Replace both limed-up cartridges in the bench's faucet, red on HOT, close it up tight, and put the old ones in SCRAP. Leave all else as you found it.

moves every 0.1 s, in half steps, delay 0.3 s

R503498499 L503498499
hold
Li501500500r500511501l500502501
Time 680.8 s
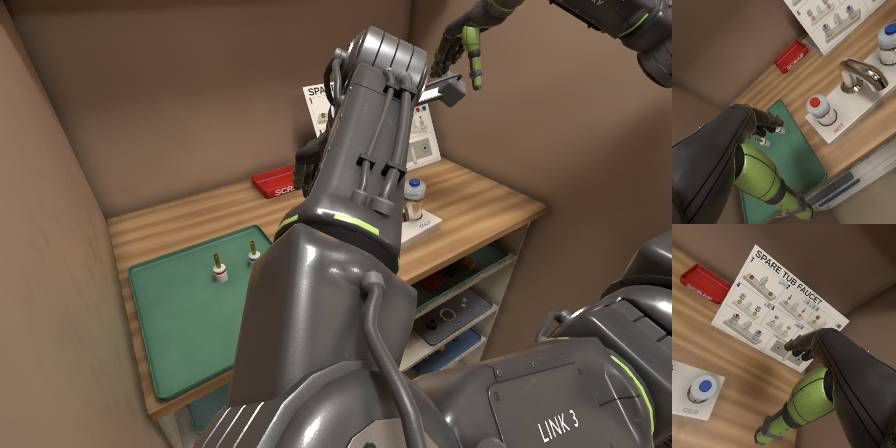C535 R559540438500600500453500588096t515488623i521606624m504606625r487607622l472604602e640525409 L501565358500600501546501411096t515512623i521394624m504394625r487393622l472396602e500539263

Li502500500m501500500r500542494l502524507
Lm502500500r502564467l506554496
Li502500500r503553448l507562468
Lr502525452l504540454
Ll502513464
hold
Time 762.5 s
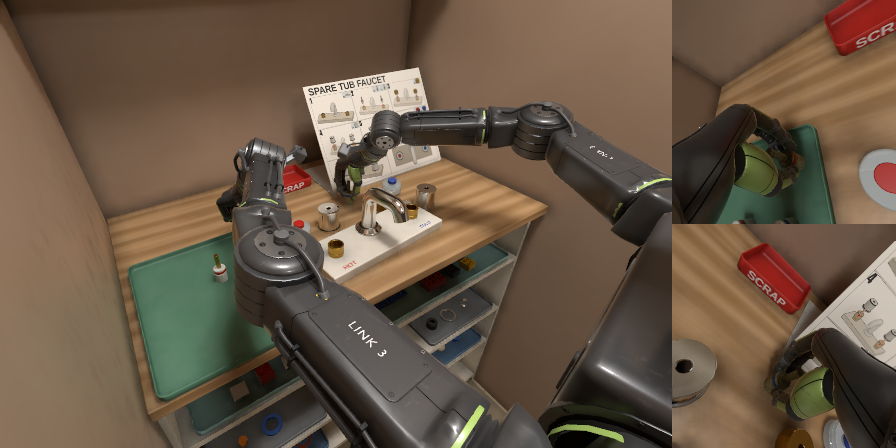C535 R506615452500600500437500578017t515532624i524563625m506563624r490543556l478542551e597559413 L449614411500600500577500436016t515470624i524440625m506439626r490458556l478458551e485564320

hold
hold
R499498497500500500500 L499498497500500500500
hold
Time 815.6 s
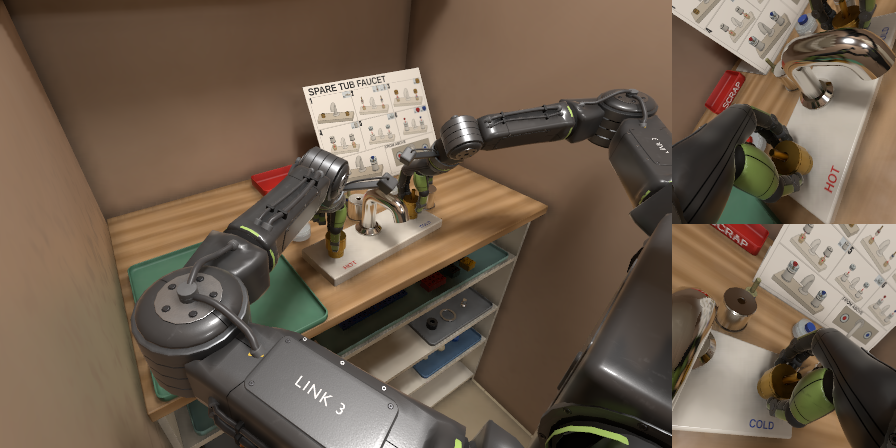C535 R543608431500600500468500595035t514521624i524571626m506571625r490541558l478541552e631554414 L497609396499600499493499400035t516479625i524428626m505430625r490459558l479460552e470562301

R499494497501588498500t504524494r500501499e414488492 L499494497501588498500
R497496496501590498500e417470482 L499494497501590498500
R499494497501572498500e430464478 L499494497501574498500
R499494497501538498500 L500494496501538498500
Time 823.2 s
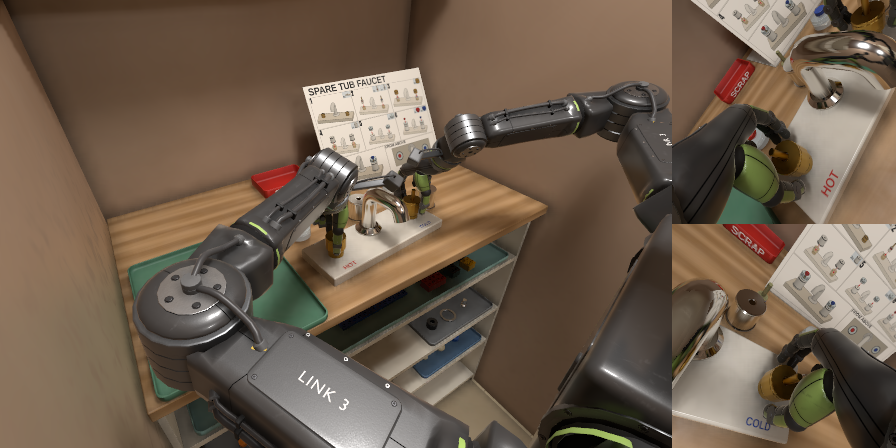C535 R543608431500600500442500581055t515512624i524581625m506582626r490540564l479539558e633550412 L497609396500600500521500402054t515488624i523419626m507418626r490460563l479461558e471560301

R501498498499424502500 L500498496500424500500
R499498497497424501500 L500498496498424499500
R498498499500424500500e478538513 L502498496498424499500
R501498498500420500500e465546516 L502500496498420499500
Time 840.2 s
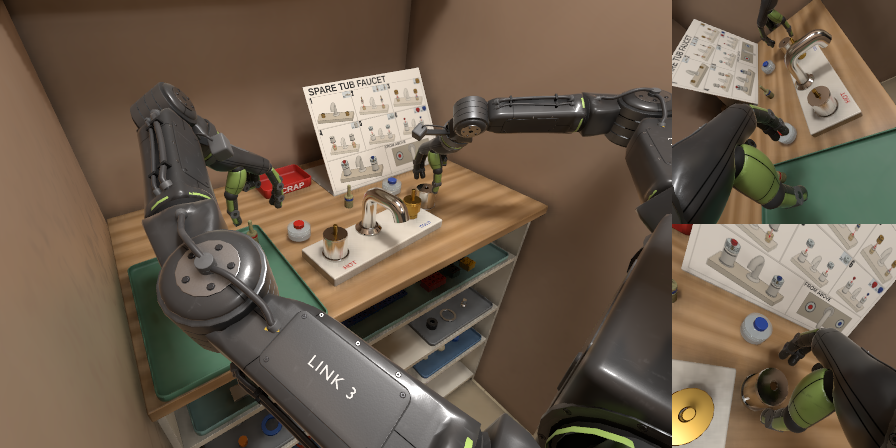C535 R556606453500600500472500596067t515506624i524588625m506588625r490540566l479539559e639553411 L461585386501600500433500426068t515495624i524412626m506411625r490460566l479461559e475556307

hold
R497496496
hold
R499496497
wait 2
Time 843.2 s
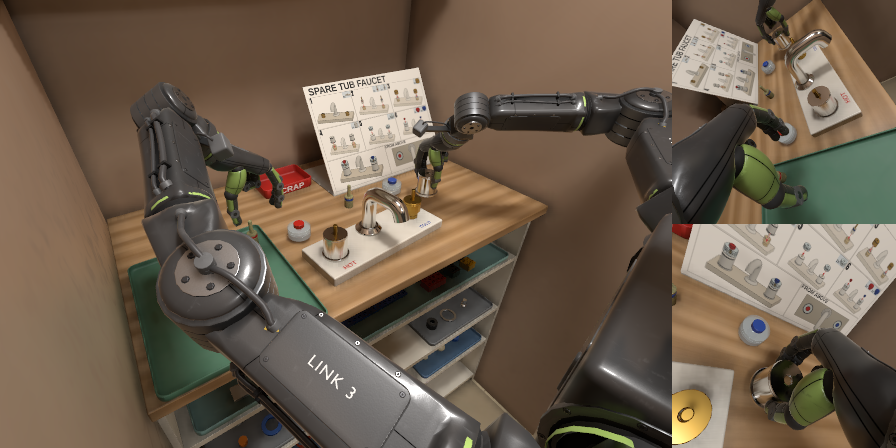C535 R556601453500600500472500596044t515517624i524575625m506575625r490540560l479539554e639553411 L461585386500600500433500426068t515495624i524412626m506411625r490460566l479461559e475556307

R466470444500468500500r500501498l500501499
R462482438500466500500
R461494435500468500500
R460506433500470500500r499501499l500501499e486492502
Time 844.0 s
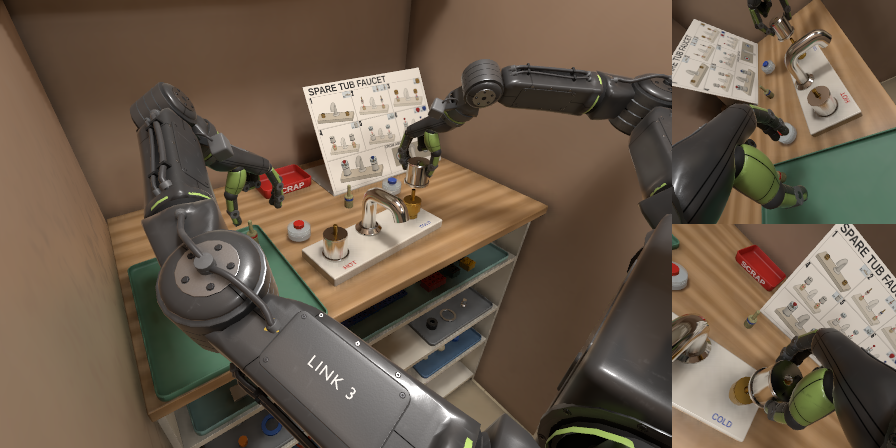C535 R544587433500600500432500573044t515516624i524575625m506575625r490542556l478541551e638547410 L461585386501600500433500426068t515495624i524412626m506411625r490460566l479461559e475556307

R501500498
hold
hold
R500504496
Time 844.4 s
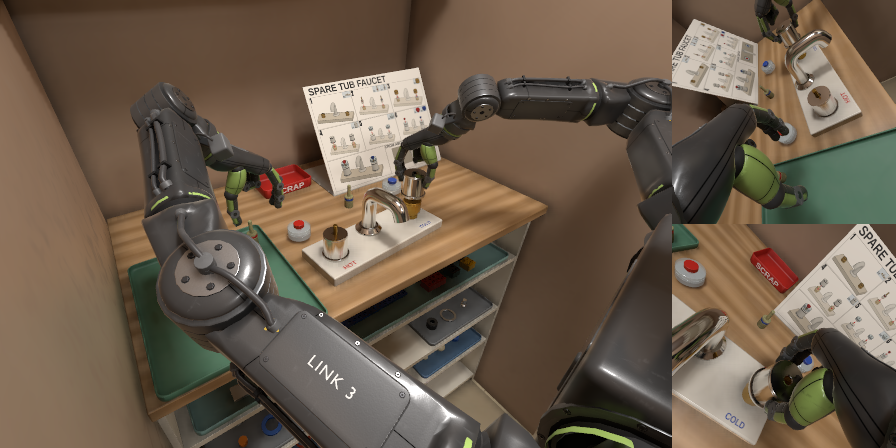C535 R543592431500600500429500571044t515516624i524575625m506575625r490542556l478542551e638549411 L461585386500600500433500426068t515495624i524412626m506411625r490460566l479461559e475556307

R500514496
R500522496
R500528496
R501532498
R502534496
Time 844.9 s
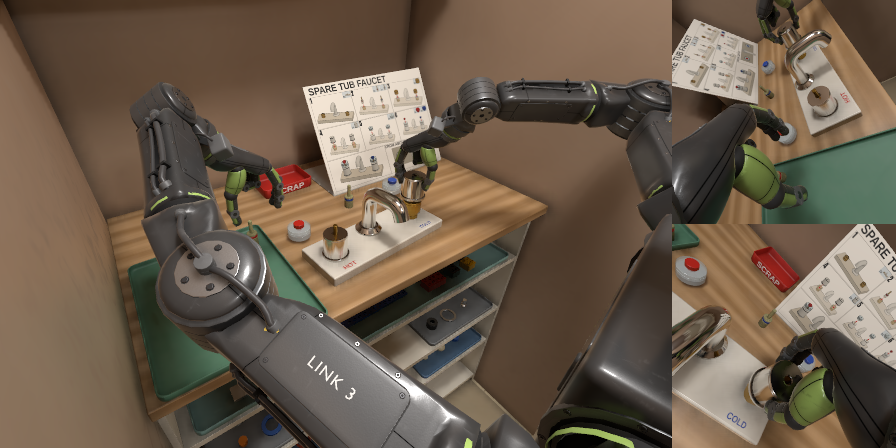C535 R543594431500600500429500571044t515516624i524575625m506575625r490542556l478542551e638549411 L461585386500600500433500426068t515495624i524412626m506411625r490460566l479461559e475556307

R500532496
R500532496
R500526496e495502502
R500518496
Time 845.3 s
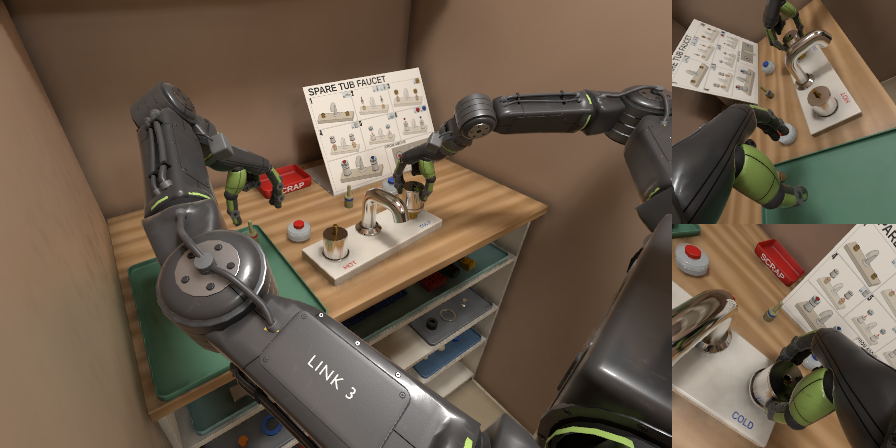C535 R543602431500600500429500571044t515517624i524575625m506575625r490542556l478542551e638552411 L461585386500600500433500426068t515495624i524412626m506411625r490460566l479461559e475556307

hold
R500500496
hold
hold
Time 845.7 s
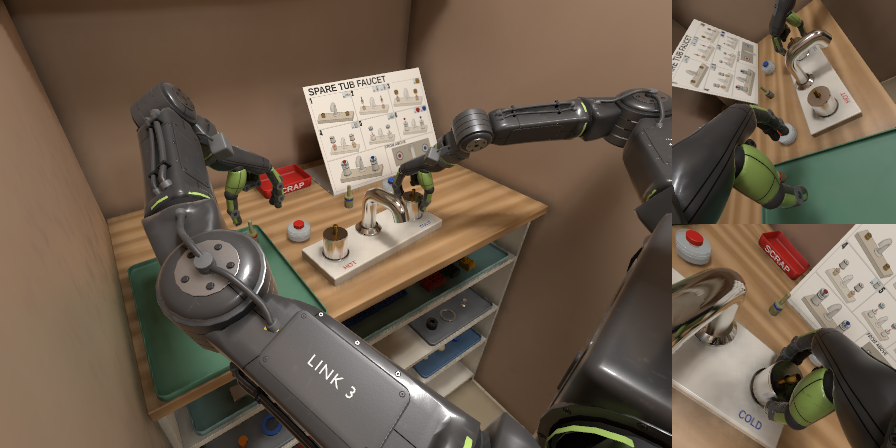C535 R543608431500600500430500571044t515517624i524575625m506575625r490542556l478542551e638553412 L461585386500600500433500426068t515495624i524412626m506411625r490460566l479461559e475556307

R499496497
hold
hold
Rt504521496r500501500
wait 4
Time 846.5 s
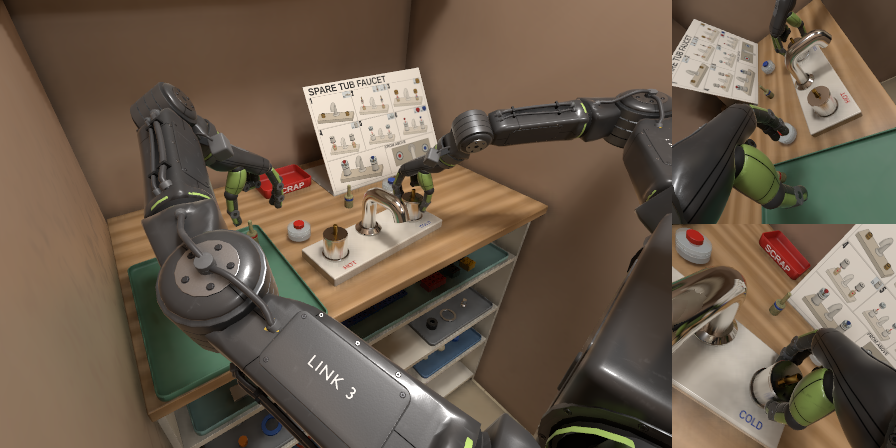C535 R543608431500600500429500571044t515517624i524575625m506575625r490542556l478542551e638553412 L461585386500600500433500426068t515495624i524412626m506411625r490460566l479461559e475556307

R500500496t502515498i499492499m500493498 L500498496500498500500
R500500496500498500500t501504500i500498500m500498500
R500500496500500500500t500499500i500501500m500501500 L500498496
R500496496t500497500i500503500m500503500 L503498499
R500482496t500495500i500506500m500506500 L509504513502488501500
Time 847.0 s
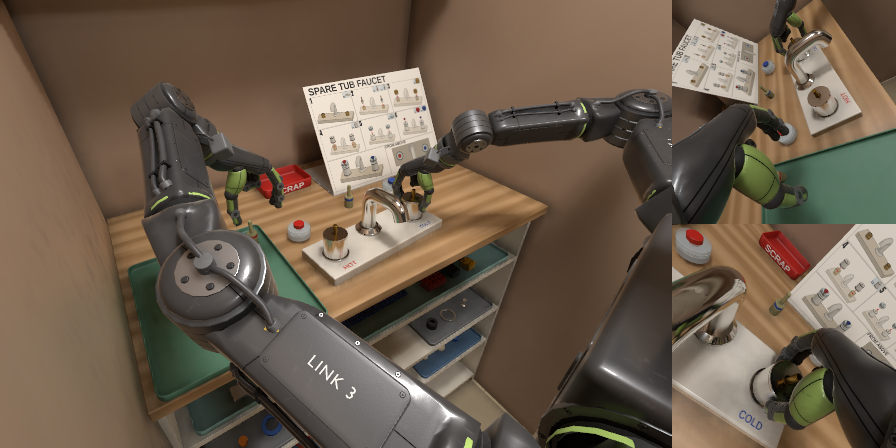C535 R543608431500600500429500571044t515516624i524575625m506575625r490543556l478542551e638554412 L461585386501600500433500425068t515495624i524412626m506411625r490460566l479461559e475556307

R498462499t500487500i499513500m500513500r500500503l500500503 L517514533502470501500
R497442510t500491500i499511500r500498506l501498505 L522520545499452502500
R496432525501498498500t500495500i499506500m500507500r500499504l500499503 L526522551499440502500
R492454552500496500500r500498506l501498505 L527520552500432500500
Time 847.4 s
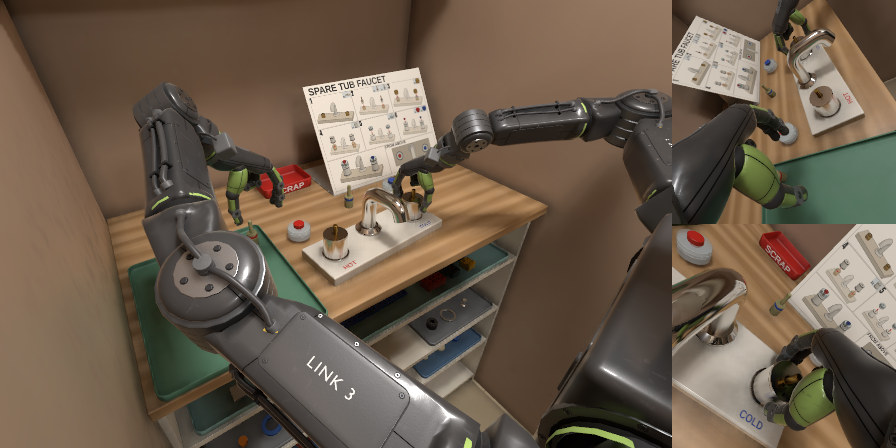C535 R543607431500600500429500571050t515513624i524579626m506579626r490543556l478542551e638553412 L462586388500600500436500423068t515495624i524412626m506411625r490460566l479461559e474557306

R486486576500494500500m500499500e475496505 L525518548500430500500e505486503
R484504588500494500500r500498503e467500508 L523518548502432501500e513478514
R486508589500494500500r500500502l500500502 L521518547502432501500e523478525
R487508588502494501500 L524518546502432501500
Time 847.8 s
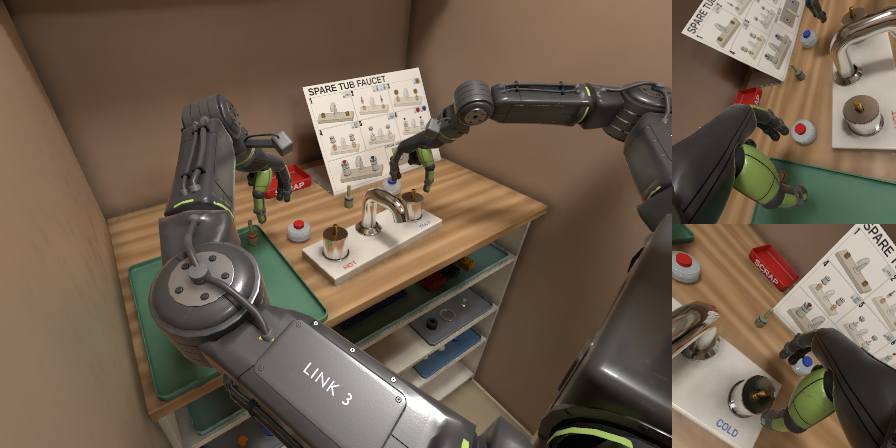C535 R542595437500600500428500570069t515505624i523589626m506589626r490541561l478540555e636550412 L467591399500600499474499403068t515495624i524412626m506411625r490460566l479461559e473558305

R485512587502494501500 L524522546500430500500
R488530572502494501500r500500501 L522538545499432502500
R490548555 L519552541501438503500
R494546530 L513554522502462501500e536534543
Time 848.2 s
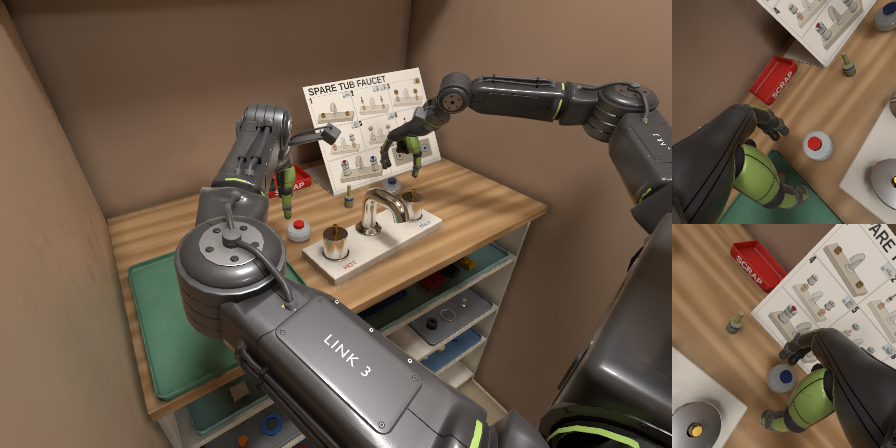C535 R538597457500600499425500566069t515505624i523588626m506589626r490540565l478539559e628551413 L472595410500600500525500403068t515495624i524412626m506411625r490460566l479461559e478554310

R499536506 L504542505500486500500e511538517
R499518493503500499500 L498522495e503528508
Le504508502
R501496498500500500500 L502498496
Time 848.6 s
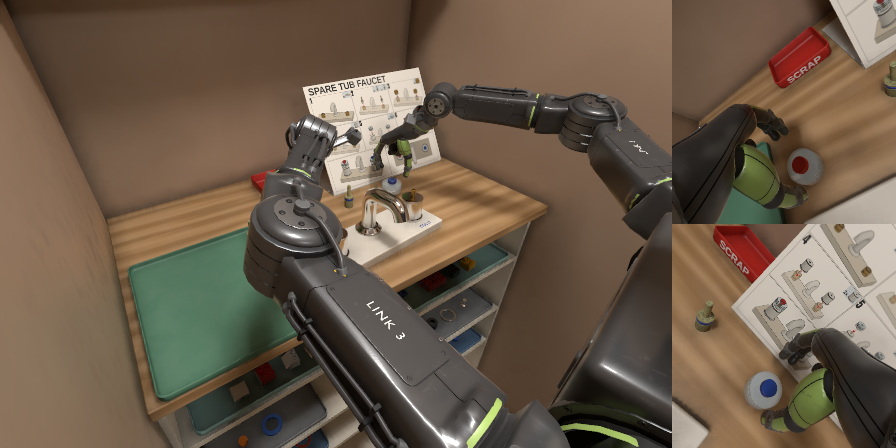C535 R536606470500600499423500564069t515505624i523588626m506589626r490540566l478539559e620557415 L476606419500600500562500421068t515495624i524412626m506411625r490460566l479461559e489557322

hold
hold
R500498496
hold
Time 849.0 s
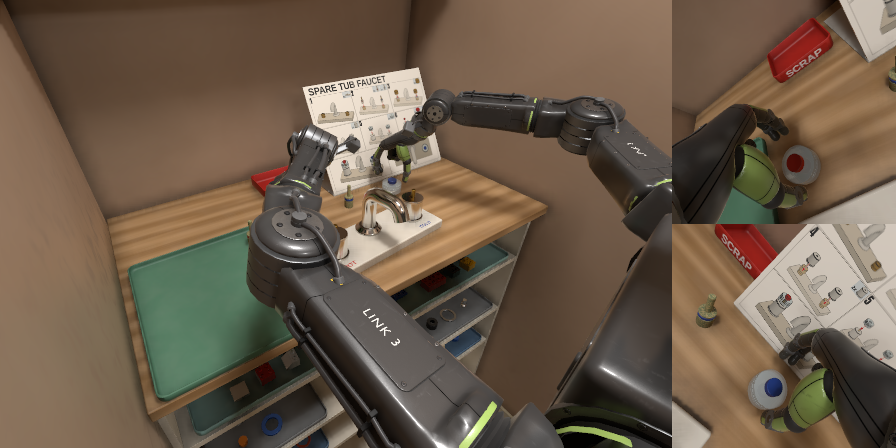C535 R536608470500600500423500564069t515505624i523588626m506589626r490540566l478539559e620558415 L476609419500600500563500422068t515495624i524412626m506411625r490460566l479461559e489559322

L498498495
hold
hold
L499496497
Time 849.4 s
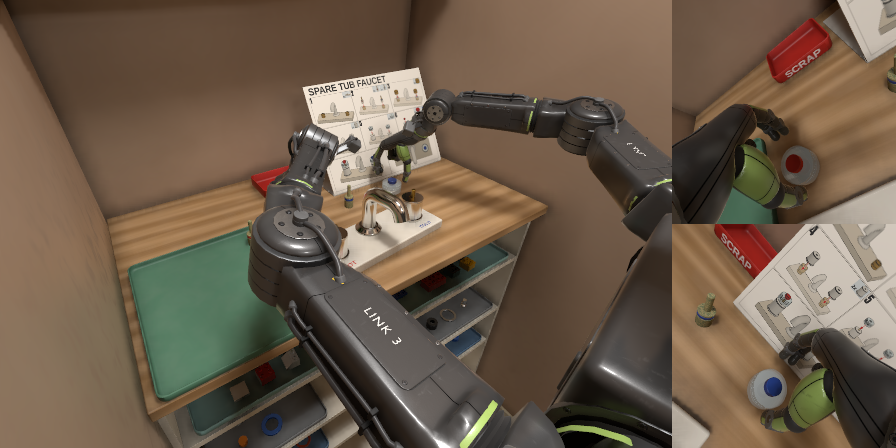C535 R536608470500600500423500564069t515505624i523588626m506589626r490540566l478539559e620558416 L476609419500600499563500422068t515495624i524412626m506411625r490460566l479461559e489559322

hold
L500498496
R501504498 L498504495
R502514496 L494516495
R504526497 L494528495
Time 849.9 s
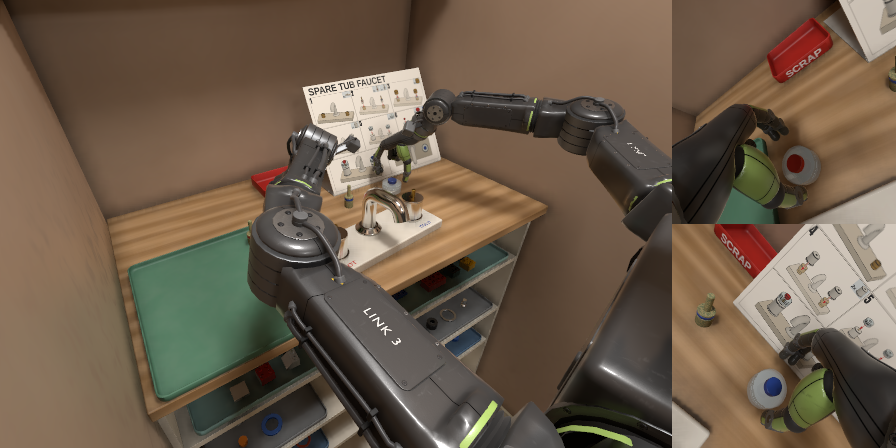C535 R536608470500600500423500564069t515505624i523588626m506589626r490540566l478539559e620558416 L476609419500600499563500422068t515495624i524412626m506411625r490460566l479461559e489559322

R501534498 L496536495
R501532498 L499534497
R502524496 L499524497
R502510496 L500512496
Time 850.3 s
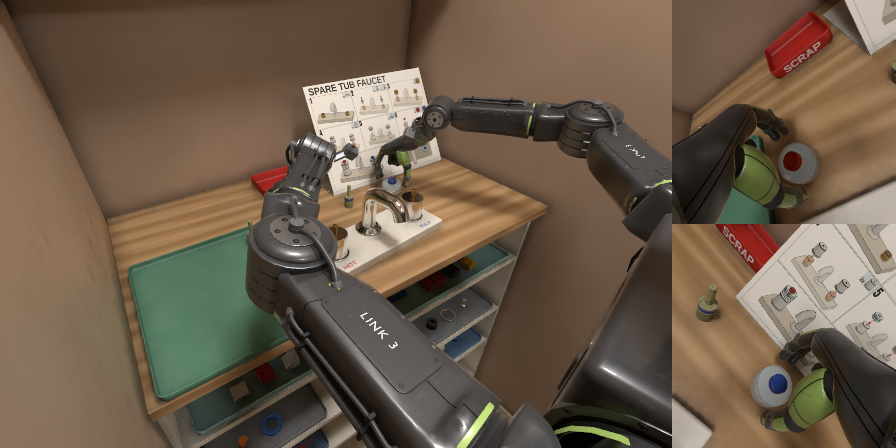C535 R536613470500600500423500564069t515505624i523588626m506589626r490540566l478539559e621559416 L475614418500600499563500422068t515495624i524412626m506411625r490460566l479461559e488561322

R500502496 L500504496
hold
hold
hold
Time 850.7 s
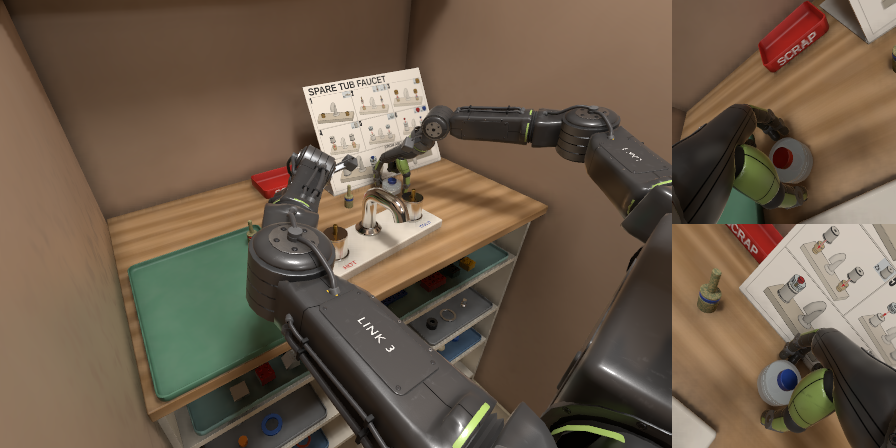C535 R536618470500600500423500564069t515505624i523588626m506589626r490540566l478539559e621562416 L475619418500600499563500422068t515495624i524412626m506411625r490460566l479461559e488564322

hold
Rt500506500i500495500m500494500 Lt500494500i500505500m500506500
Rt500512500i500489500m500488500 Lt500488500i500511500m500512500
Rm500488500 Lt500488500i500511500m500512500
Rt500511500i500489500m500487500 Lt500489500i500512500m500512500
Rt500500499i500500499m500499499 Lt500498500i500502500m500501500
Rt501512498i500496499m500495498r500500498l501500499 Lt501485498i499506499m500506498r500500498l500500498
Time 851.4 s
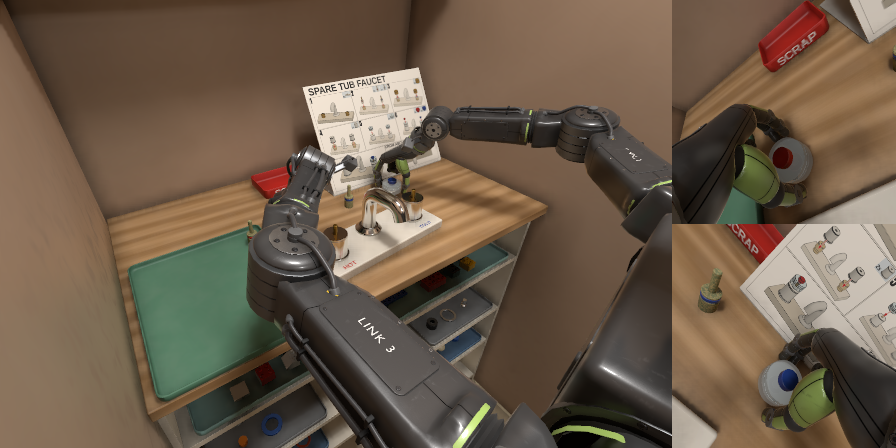C535 R536618470500600500423500564059t515510625i523584626m506583626r490540566l478539559e621562416 L474619418500600499563500422059t515490624i524416626m506416625r490460566l479461559e488565322

Rt502525495i499491498m500490496r500500497l501500497 Lt502472494i499511498m499510496r500500497
Rt502531493i499486498m500486496 Lt502469492i499514497m499513496l501500497
R501494498t502528494r500500497 L502496496t502468492i499517497m499516496r500500497
R501478498t502531492i499482497m500482495r500500497l501500498e496488498 L502482496i498518497m500517496r500500497l501499498
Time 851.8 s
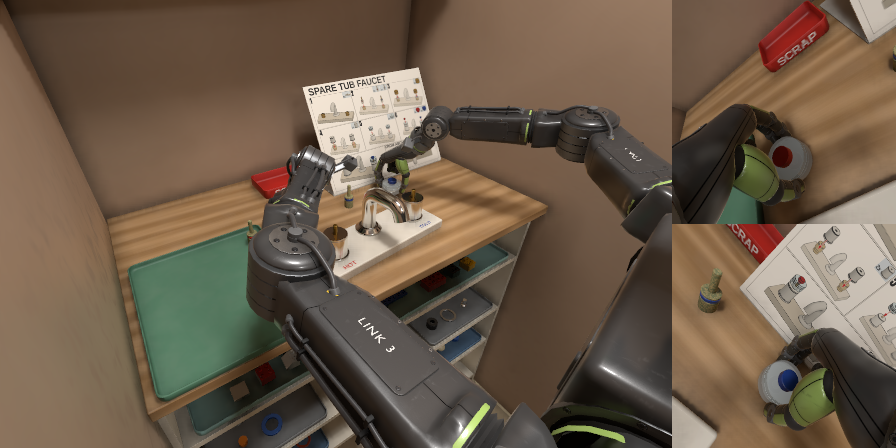C535 R536618470500600500423500564049t515514624i524578625m506577625r490540566l478539559e621562416 L474619418500600499563500422048t515486625i524422626m507422625r490460566l479461559e488565322

R499456497l501500498 L499464497l500500498
R499428497i498483497r500500497l500500498 L500442496t503468491r500500497l500500498
R500408496l500500498 L501422494
R500398487500502500500 L503408495502498501500r500499497l500499498
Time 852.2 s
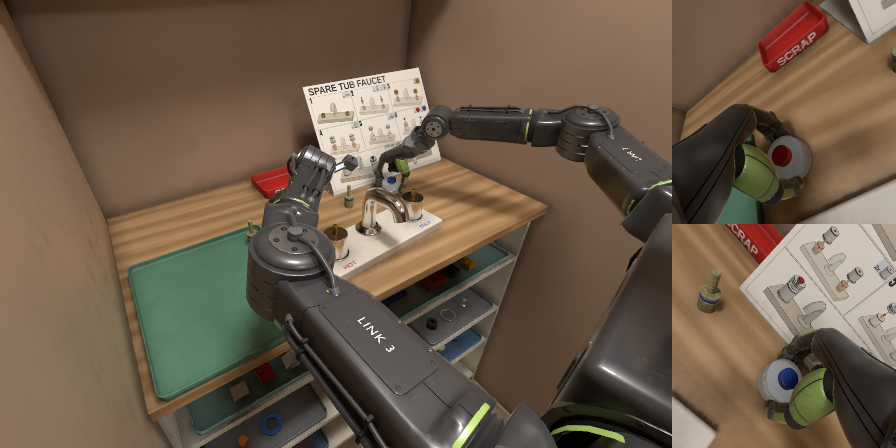C535 R536617471500600500423500564046t515517624i524577625m506577625r490540562l479539556e621561416 L475618418500600499563500422046t515484624i524423625m506423625r490460562l479460556e488564322

R503406472500504500500t502532491m499484495r500501497l500501498e505458491 L507410490500496500500
R508434441500506500500 L523428472500494500500e495468488
R516466412500508500500 L545450451500494500500i498517496r500499498l500499498
R519484397501508498500r500501499l500501499 L557470437500492500500
